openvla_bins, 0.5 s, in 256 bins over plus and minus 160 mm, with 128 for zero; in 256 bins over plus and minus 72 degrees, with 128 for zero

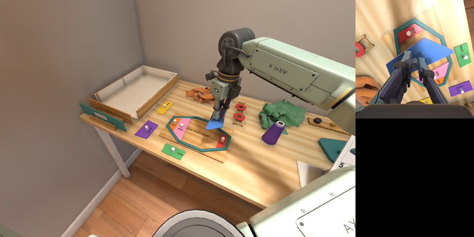R 155 -18 538, 1 72 69, -82 40 -41, 11. Base. Camera 509, 0 -72 -69

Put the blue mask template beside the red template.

126 175 166 128 134 133 0 128 128 128
